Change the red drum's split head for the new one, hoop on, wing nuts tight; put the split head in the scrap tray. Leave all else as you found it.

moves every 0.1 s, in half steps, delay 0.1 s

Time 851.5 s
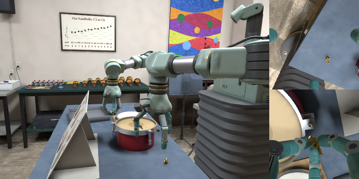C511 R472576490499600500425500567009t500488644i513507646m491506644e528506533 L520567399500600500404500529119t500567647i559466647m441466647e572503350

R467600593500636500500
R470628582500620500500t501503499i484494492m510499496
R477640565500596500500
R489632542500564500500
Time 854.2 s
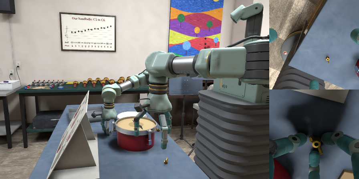C511 R466612508499600500508500600027t500478646i519511646m482511647e530531533 L520567399500600500404500529119t500567647i559466647m441466647e572503350

R508428501500502500500t500493500i506504500m493504500 L502434506
R513432502500504500500i504502500m496502500 L502442514
R515438502500506500500t500494500i506503500m495503500 L501456523500498500500
R520442501500508500500 L499470533
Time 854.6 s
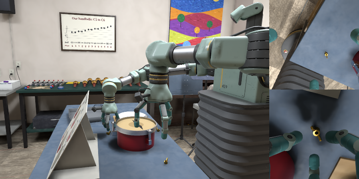C511 R467602508499600500509500600042t500471646i525514646m475515647e529525537 L520558400500600500404500529119t500567647i559466647m441466647e572498351

R524444503500512500500t500494500i505503500m495503500 L499480541500496500500
R528446505500514500500i504502500m496502500 L498488549500496500500
R531450508500516500500t500495500i505503500m495503500 L499494554500494500500
R532454506499516498500m496502500 L499500557
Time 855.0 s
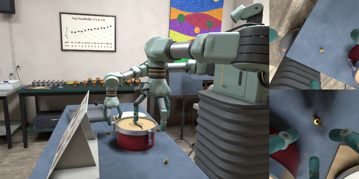C511 R470594509499600500515500599054t500465646i530517647m470517647e530519543 L520555407500600500404500527119t500567647i559466647m441466647e569495355

R532458506499516498500t500495500i505503500m495503500 L499504557500494500500
R531462508500516497500 L499508557
R529464506502518499500t500494500i505503500m495503500 L498512555500494500500
R529466509500518500500 L499514554500494500500
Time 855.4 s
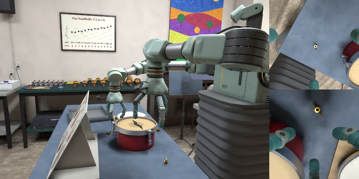C511 R474588510500600500524500597065t500460646i535520647m465520647e532515548 L519556416500600500403500524119t500567647i559466647m441466647e565496361

R531468508500518500500t500494500i505503500m495503500 L501516552500494500500
R529468509500516500500 L501516552
R528470508500516500500t500495500i505503500m495503500 L501518552501494502500
R529472509500516500500 L501520552
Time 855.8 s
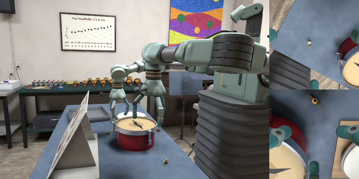C511 R478583511499600500533500594076t500454646i540523647m460523647e534512553 L519559424500600500402500521119t500567647i559466647m441466647e561498367

R528474508500516500500t500495500i505503500m495503500 L502520551501494502500
R528474508500516500500 L504522550500494500500
R526476509500516500500t500494500i505503500m495503500 L504522550
R528478510500516500500t500497501i503502500m497502500 L502524548500494500500
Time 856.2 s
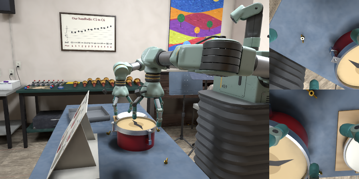C511 R482580513499600500541500591087t500449646i545526647m456526647e536510558 L519563433500600500402500518119t500567647i559466647m441466647e558500372

R526478512500516500500t500494501i505503500m495503500 L502526548
R526480512500516500500t500497500i503502500m497502500 L502526548501494502500
R525480510500516500500t500494500i506503500m494503500 L504528547
R525484510500516500500t500497500i503502500m496502500 L504526544500494500500
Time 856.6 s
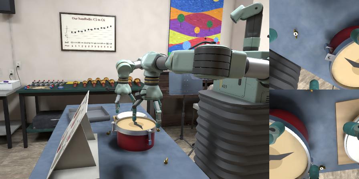C511 R486577515499600500549501587097t500443647i549528647m451528647e538508561 L519567441500600500401500515119t500567647i559466647m441466647e555504379

R522486510502514499500t500494500i506503500m494503500 L504526541
R519488510502514499500t500497500i502502500m498501500 L503526537500496500500
R517492507500512500500t500492500i507504500m494504500 L503524531
R515494505500510500500 L504522526501498502500
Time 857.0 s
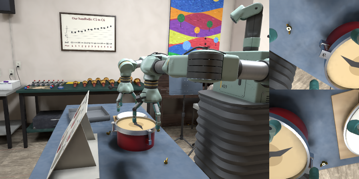C511 R489575516500600500556500583109t500437647i554531647m446531647e540507564 L519572447500600500401500513119t500567647i559466647m441466647e552507385

R513498502 L503520519
R511502504500504500500 L503516513500498500500
R507502502500504500500 L504510507500498500500
hold
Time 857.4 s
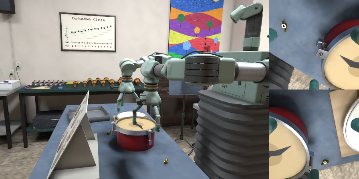C511 R491575517499600500559500581120t500432647i559534647m442534647e541508566 L519575451500600500401500512119t500567647i559466647m441466647e551510388

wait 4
L503498497
R503498497
L502498496
hold
hold
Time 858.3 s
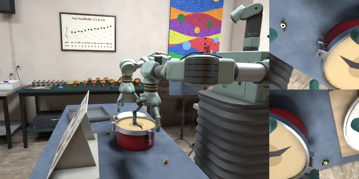C511 R491576517500600500560500580120t500432647i559534647m442534647e541508566 L519576451500600500401500511119t500567647i559466647m441466647e551510388

hold
R504526505500502500500 L498526501500504500500
R506554510499506498500 L495554504500506500500
R508572512 L495572504500506500500
R507568508 L497568505
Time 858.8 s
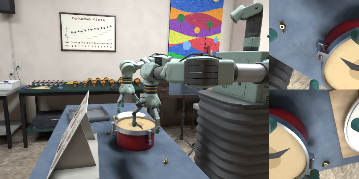C511 R491579518500600500561500580120t500432647i559534647m442534647e541510567 L519579451500600500401500513119t500567647i559466647m441466647e551512389

R507546496 L498546507
R509524486 L498524510
R510506481 L496508514
R511500480 L496500517
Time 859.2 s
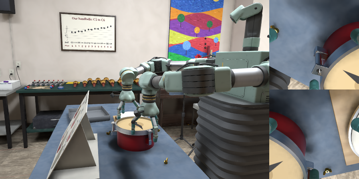C511 R492588518500600499562500578120t500432647i559534647m442534647e541515567 L518588452500600500401500514119t500567647i559466647m441466647e551518390

R510496484 L498498515
R509496486 L498498513
R506496489m499499500 Lt500501499
hold
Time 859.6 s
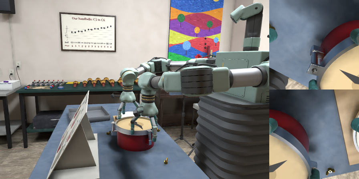C511 R492589516500600500562500578119t500433647i559534647m443535647e541515566 L517589454500600500401500514118t500567647i559466647m443464647e550518393

Rt500499499m497498499 Lt500503499m497503499
Rt500498499m497497499 Lm497504499
Rm496496499 Lt500504500
R506496492500498500500 Lm496505500
Rt500497499 Lm495505500
Rm495495500 Lt500504499
R506494492t500503500i497498500m502494500 L500492506t500498499i498501499m501507500
R508478491t500511500i490494499m509492500 L501478507t500489499i491505499m508508500
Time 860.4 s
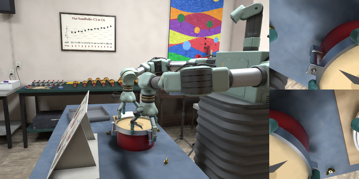C511 R493589516500600500563500578119t500433646i559534647m443536646e541515566 L517589454500600500401500513118t500567647i559466647m443464646e550519393

R506458492 L502458511t500489500m508508500
R504436502500490500500t500501500i500500501m501496500 L512434526501494502500t500500501i499501501m501504501
R501422520500482500500t500500501i502501501m499496501 L531420548501486502500t500500501i501500501m499505501
R497424537499470498500t500500501i501501501 L548424577501476502500e491472550
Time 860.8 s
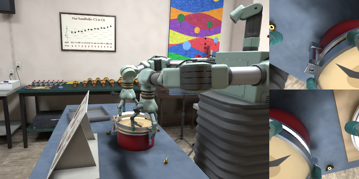C511 R492583516500600501561500579105t500439646i553530647m450534646e541513566 L517583456500600500401500512107t500562647i553469647m449464647e550516394

R495434549499462498500 L561434601501466502500m499506500
R493450553499458498500 L568450615502460499500
R493460553499456498500 L567460619503458500500
R495470546500460500500 L560470609503464500500
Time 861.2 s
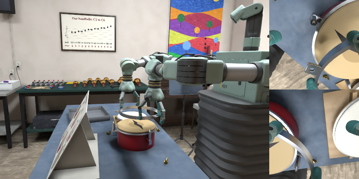C511 R491574525500600500545500589105t500440647i552530647m450535647e544507570 L527574470500600499400500493107t500562647i554469647m449464647e549512402

R500476537500466500500 L549476593501470502500
R503482521 L533482562501480502500
R505488509499486498500 L519488534
R506492498499494498500
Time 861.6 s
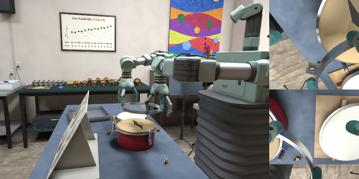C511 R490571531499600500530500595104t500440647i552530647m450535647e546504573 L535571484500600499403500477107t500562647i553469647m449465647e549511414

hold
hold
hold
hold
B500497500
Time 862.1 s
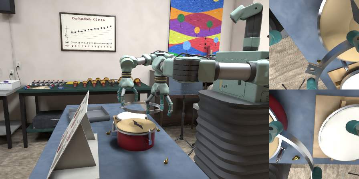C511 R490571531500600500528500596104t500440647i552530647m450535647e547504573 L535571484500600500403500476107t500562647i553469647m449465647e549511415

B500492500
B500485500
R506498500 L498496507 B500479500
B500473500
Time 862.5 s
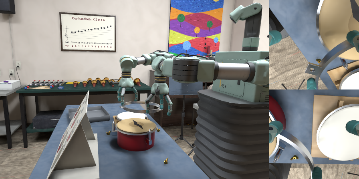C511 R489570533500600501528500596104t500440647i552530647m450535647e546504576 L535571487500600500403500476107t500562647i553469647m449465647e548511419

B500468500
B500463499
B499458499
B499453500
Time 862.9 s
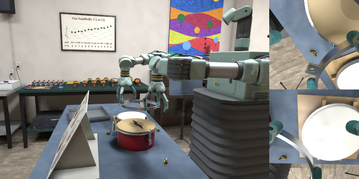C511 R486571547500600500528500596104t500440647i552530647m450535647e543504589 L532571500500600500403500476107t500562647i553469647m449465647e545511431

B500449500
B500446499
B499443499
B499440500
